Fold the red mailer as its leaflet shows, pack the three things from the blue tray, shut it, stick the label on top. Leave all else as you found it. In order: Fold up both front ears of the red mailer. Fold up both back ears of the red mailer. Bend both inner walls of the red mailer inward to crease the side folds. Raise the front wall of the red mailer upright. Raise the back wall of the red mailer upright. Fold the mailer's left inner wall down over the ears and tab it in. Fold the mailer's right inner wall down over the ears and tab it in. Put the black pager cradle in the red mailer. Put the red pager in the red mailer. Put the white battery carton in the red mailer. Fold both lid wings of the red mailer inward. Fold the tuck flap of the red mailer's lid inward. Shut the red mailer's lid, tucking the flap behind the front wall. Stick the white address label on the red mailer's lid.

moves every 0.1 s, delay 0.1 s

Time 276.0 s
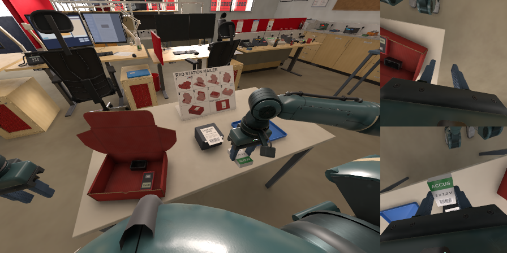C543 R544596313500600500404500473050e617543294 L395596280500600500404500472040e366538210 E484543

R499500500 B493526488
B491529486
B490532485
B490534485
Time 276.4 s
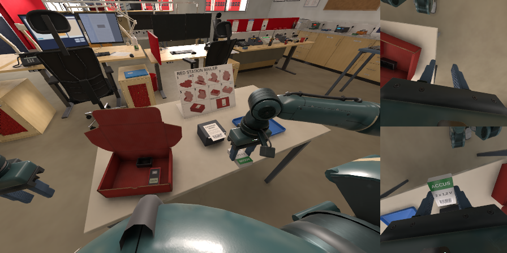C543 R544596313500600500404500473050e617543294 L395596280500600500404500472040e366538210 E484543

B490535484
B489536483
B489537483
B489536484
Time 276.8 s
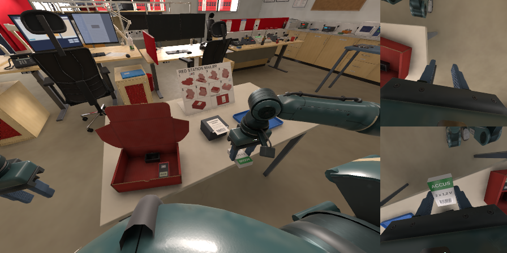C543 R544596313500600500404500473050e616543292 L395596280500600500404500472040e365538210 E484543

B490535484
B490534484
B491531486
B492528487
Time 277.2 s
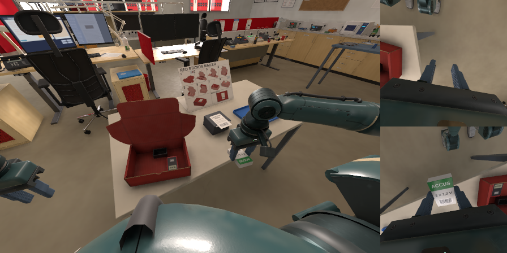C543 R544596313500600500404500473050e617544294 L395596280500600500404500472040e367538210 E484543

B493525488
B493522490
B494518492
B496514494
